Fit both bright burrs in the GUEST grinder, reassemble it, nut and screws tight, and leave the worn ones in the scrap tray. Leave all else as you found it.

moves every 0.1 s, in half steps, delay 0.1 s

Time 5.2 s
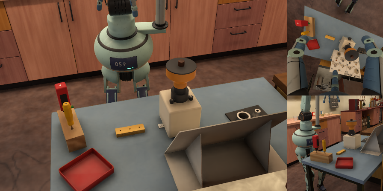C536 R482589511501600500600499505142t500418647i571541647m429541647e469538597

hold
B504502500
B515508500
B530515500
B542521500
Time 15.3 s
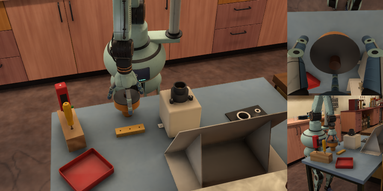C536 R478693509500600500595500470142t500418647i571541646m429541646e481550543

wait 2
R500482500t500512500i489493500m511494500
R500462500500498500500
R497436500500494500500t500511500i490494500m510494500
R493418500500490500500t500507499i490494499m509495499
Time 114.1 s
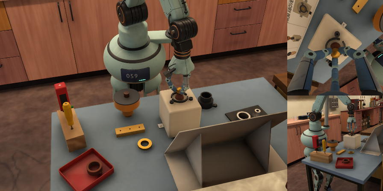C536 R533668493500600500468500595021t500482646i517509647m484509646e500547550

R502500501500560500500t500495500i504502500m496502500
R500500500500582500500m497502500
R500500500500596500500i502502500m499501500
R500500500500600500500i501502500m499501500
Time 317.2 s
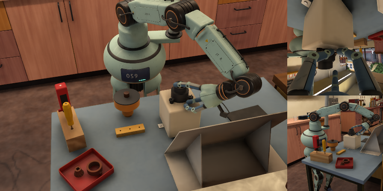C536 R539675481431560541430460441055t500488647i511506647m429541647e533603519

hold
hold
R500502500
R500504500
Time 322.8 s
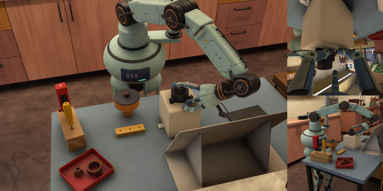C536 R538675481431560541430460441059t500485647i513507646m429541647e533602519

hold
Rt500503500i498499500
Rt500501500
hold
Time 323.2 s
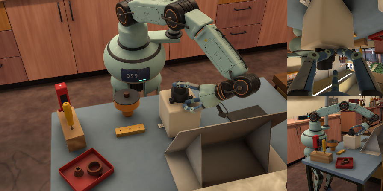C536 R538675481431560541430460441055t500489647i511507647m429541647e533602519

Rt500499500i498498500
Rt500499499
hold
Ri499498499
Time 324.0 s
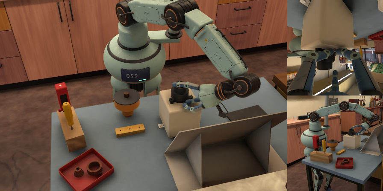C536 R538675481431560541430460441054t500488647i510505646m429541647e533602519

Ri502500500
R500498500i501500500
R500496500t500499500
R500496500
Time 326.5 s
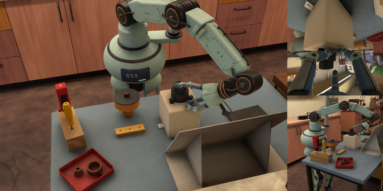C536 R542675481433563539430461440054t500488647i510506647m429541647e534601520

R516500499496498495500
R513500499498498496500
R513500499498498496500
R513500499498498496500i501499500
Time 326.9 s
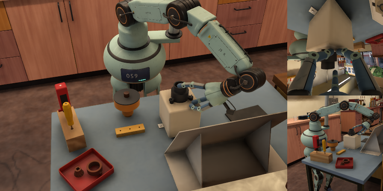C536 R545675481434566536430463440054t500488647i510506647m429541647e535600521

R510500500
Ri501498500
R501500498t500500501
Rt500501501i500499500
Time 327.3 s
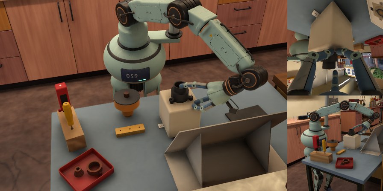C536 R547675481435567535430463439055t500488647i511505647m429541647e536601521

Ri499500500
Ri498500500
Rt500501499i498500500
Rt500499499
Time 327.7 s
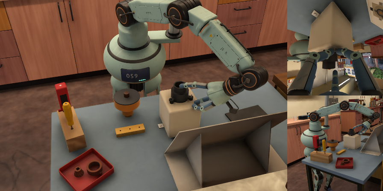C536 R547675480435567535430463439054t500489648i510506647m429541647e536601521

Rt500498499i498500499
Rt500498499i500500499
Ri501500500
Rt500501500
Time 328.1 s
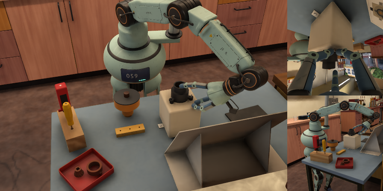C536 R547675480435567535430463439055t500487646i509506646m429541647e536601521

hold
hold
hold
hold
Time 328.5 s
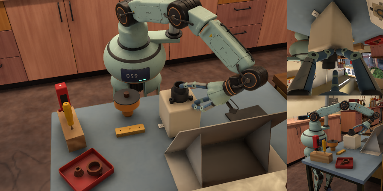C536 R547675480435567535430463439055t500488647i510506647m429541647e536601521

hold
R502502501
R506502499
R508500499i500499500
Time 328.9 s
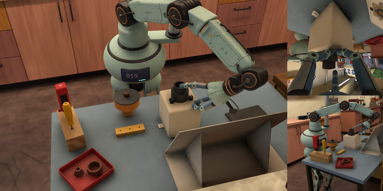C536 R547675480435567535430463439055t500488646i510507647m429541647e536601521

R511500498
R511500498i501498499
R511500498
R507502500t500501501i502498499
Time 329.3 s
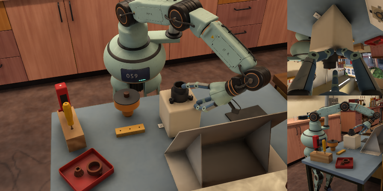C536 R549675480435567535430463439054t500488647i510506647m429541647e537604521

R503504500
Ri501499501
R500500500i499498500
Rt500498500i498498500
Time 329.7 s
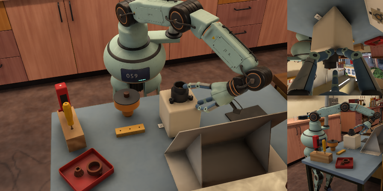C536 R550675480435567535430463439054t500489647i512506647m429541647e538605521

Rt500498499i497499500
hold
Rt500498499
hold
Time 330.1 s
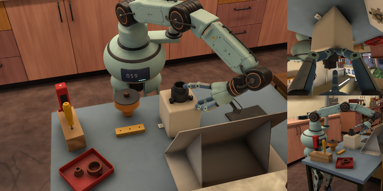C536 R550675480435567535430463439054t500488646i509506647m429541647e538604521

Ri500500499
Rt500502501i502501500
Rt500504500i503500500
hold
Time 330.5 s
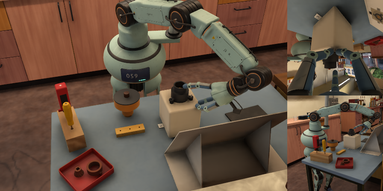C536 R550675480435567535430463439055t500488646i510506647m429541647e538604521

Rt500503500
hold
Rt500499501i499498499
Rt500496501i498497499
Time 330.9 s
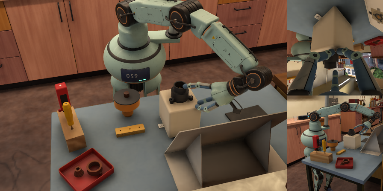C536 R550675480435567535430463439054t500491647i512507647m429541647e538604521

Ri497496498
R501500498498502499500t500497500i497497499
R504500498498506499500t500498499
R504502498500506497500i498499500
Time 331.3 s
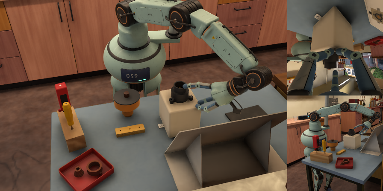C536 R550675480436568535429463440054t500487647i509505646m429541647e537605521

R504502498500504497500t500500499i499500501
Rt500501500i501502501
Rt500504500i502502501
R500500500i502501500
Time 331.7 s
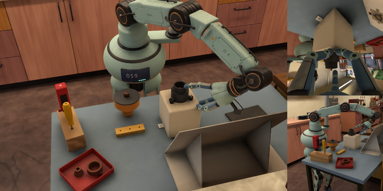C536 R551675480437569537427464442054t500487646i509506647m429541647e537605521

Rt500504500i503500500
Ri503499500
Rt500500501
Rt500496501i501497499
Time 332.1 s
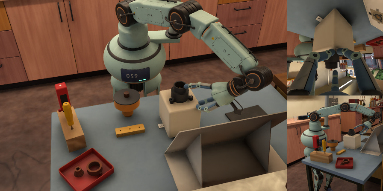C536 R551675480437569537427464442054t500491646i512507647m429541647e537605521

Rt500495501i499496498
Rt500497500i497495498
Rt500497500i497497499
R500500500i497499500
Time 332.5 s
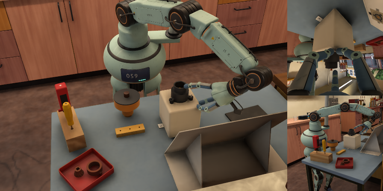C536 R551675480437569537427464442055t500487647i511504646m429541647e537605521

R500498500t500499500i497501500
R499498502t500501500i497503501
R496500502t500503500i499503501
Rt500502500i501501501
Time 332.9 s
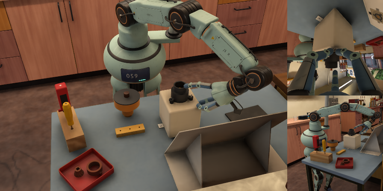C536 R551674480437569537427464442054t500487647i508506647m429541647e537604521

R500502500i502500500
Ri502499500
R500502500
R500500500i502499500
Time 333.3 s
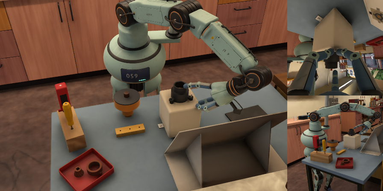C536 R551675480437569537427464442054t500488647i509506647m429541647e537605521

Ri504499500
Ri504498500
hold
R500502500i502498500
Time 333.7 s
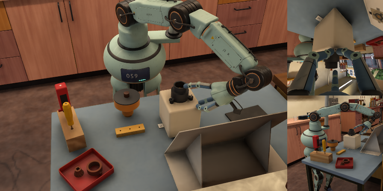C536 R551675480437569537427464442055t500488647i512506647m429541647e537605521

Ri500499500
Ri498499500
R500500500i497500500
Ri496500500
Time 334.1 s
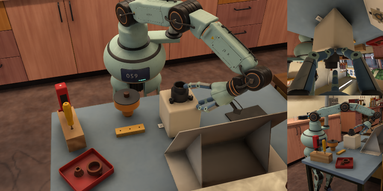C536 R551675480437569537427464442055t500488647i511506647m429541647e537605521

Ri497501500
R500502500
R502502501i500500499
Ri501499500
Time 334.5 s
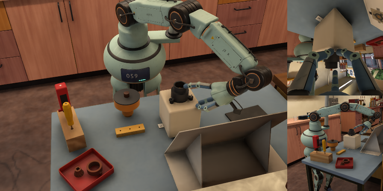C536 R551675480437569537427464442054t500488647i508507647m429541647e537605521

R504500501t500499500i504498500
R506500499t500498500i505498500
Ri504498500
R501502498t500498501i503498500
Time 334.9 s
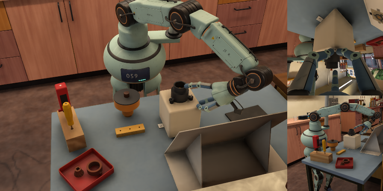C536 R552675480437569537427464442055t500488646i511506647m429541647e538606521

Rt500499501i501499500
Rt500501501i499499501
Rt500502500i497500500
R500502500t500502500
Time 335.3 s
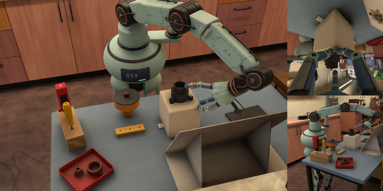C536 R552675480437569537427464442055t500488647i511505647m429541647e538606521

Ri496500500
Ri497500499
Rt500499500i498499499
Rt500498500i501499500
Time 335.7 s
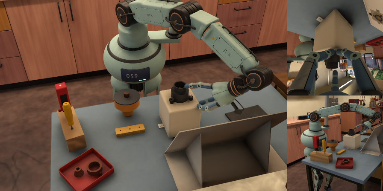C536 R552675480437569537427464442053t500489647i508507647m429541647e538606521

Rt500497500i504498500
Rt500497500i504498500
Rt500497500i504498500
Ri503498500
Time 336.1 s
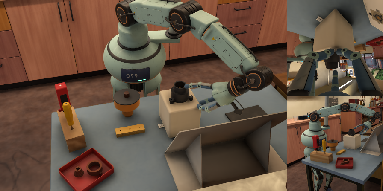C536 R552675480437569537427464442055t500488646i511506647m429541647e538606521

Rt500498502
Rt500502501i501499500
Rt500504500i499499500
Ri498500500
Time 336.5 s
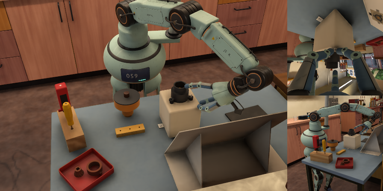C536 R552675480437569537427464442055t500488647i512505647m429541647e538606521

Ri496500500
R500500497t500501500
Rt500499500
R500498500t500497501i498498499
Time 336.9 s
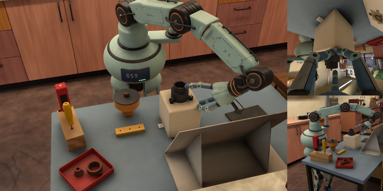C536 R552675480437569537427464442053t500490647i509507647m429541647e538606521

R500498500t500496501i500498499
Rt500496500i503499500
Rt500499500i502500500
Rt500501499
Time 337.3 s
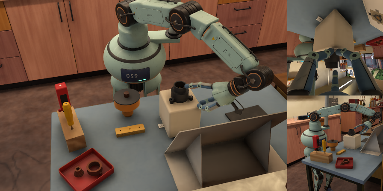C536 R552675480437569537427464442055t500486647i509505647m429541647e538606521

Rt500498499i502502500
Rt500498499
Rt500497500
Ri502501500
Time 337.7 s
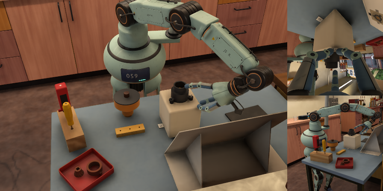C536 R552675480437569537427464442057t500485646i511507647m429541647e538606521

Rt500500501
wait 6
R503500500
R504502498
R503506500
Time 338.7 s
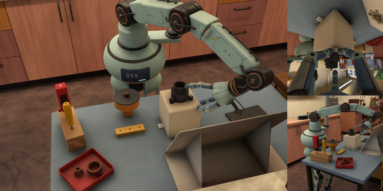C536 R552675480437569537427464442059t500485647i513507647m429541647e538607521

R500506500
R500500500i502500501
Ri504499502
Ri506499502
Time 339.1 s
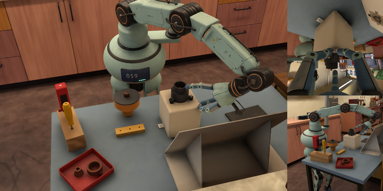C536 R552675479437569537427464442058t500485647i512508646m429541647e538607521

Ri507499502
Ri506499501
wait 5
Rt500502500i499497500
hold
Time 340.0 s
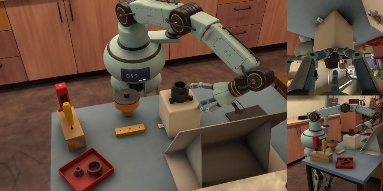C536 R552675480437569537427464442059t500485647i513508646m429541647e538607521

hold
Ri499497500
Ri498497500
Rt500500499i498498500
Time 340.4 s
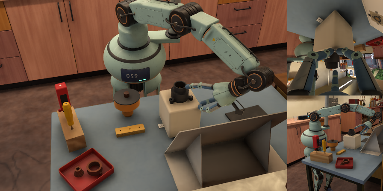C536 R552675479437569537427464442056t500486647i511506646m429541647e538607521

Ri498498500
Ri498499500
hold
Rt500501500i499500500
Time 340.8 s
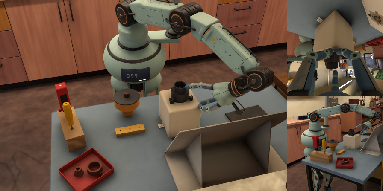C536 R552675479437569537427464442055t500486646i509505647m429541647e538607521

Ri500501500
Rt500502501i501501500
Rt500503500i502501500
Ri503500500
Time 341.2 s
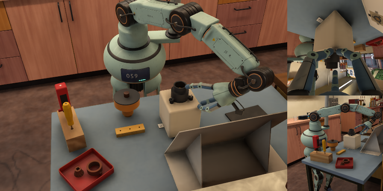C536 R552675479437569537427464442055t500487647i510507647m429541647e538607521

R500498500t500501500
Ri502498500
R500496500t500498499i500497499
Ri498498499
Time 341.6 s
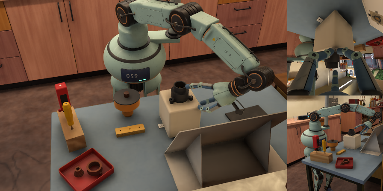C536 R552674479437569537427464442056t500487647i512506647m429541647e538607521

hold
Ri498500500
Rt500501500i499501500
hold
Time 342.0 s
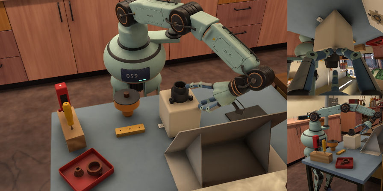C536 R552674480437569537427464442056t500485646i511505647m429541647e538607521

hold
hold
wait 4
R501500498
R501500496
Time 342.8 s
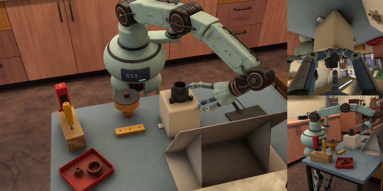C536 R552674479437569537427464442056t500486646i510506647m429541647e538607521

R501502496
R502502497
R502500497
R501500498
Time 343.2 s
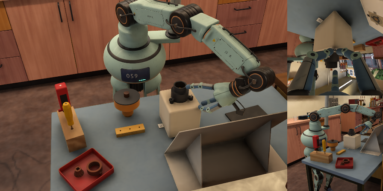C536 R553675479437569537427464442056t500486646i510506647m429541647e538609520

R500502500
R500502500
hold
hold
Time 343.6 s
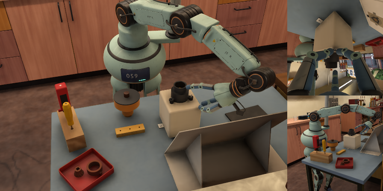C536 R553675478437569537427464442056t500486646i510506647m429541647e538610520

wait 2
R500502500
hold
R500502500
R500502500t500500501i500499500
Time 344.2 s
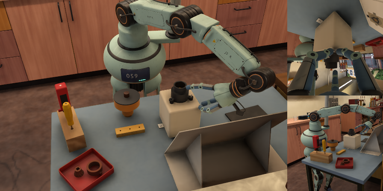C536 R553675478437569537427464442056t500486646i510506647m429541647e538610520

hold
R498502499t500501501
Ri500498500
R500504500t500501499i499497500
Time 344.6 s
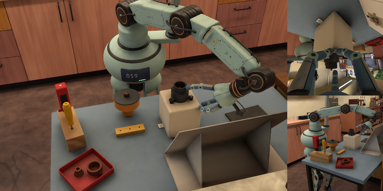C536 R553675478437569537427464442056t500486647i510506647m429541647e538610520

hold
Ri499497500
Rt500500498
Rt500499499i500497499
